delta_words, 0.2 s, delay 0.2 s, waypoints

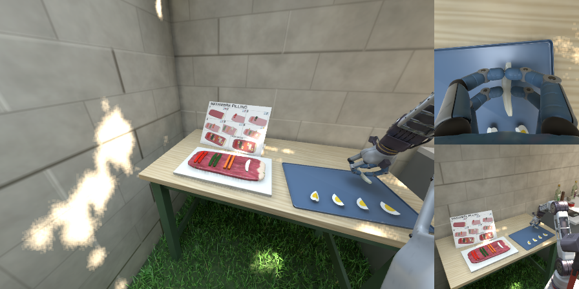R 628 395 513, 11 93 36, 96 0 -29, 0, tips 18 -10 128, 18 5 127, -18 14 131, -18 -14 131. Base. Camera 460, 0 46 89, 100 0 0

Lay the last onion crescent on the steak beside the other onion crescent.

R left 43 up 17 away 10 ccw 1 open 1t500500500i500500500m500491495r500509495 B500500500
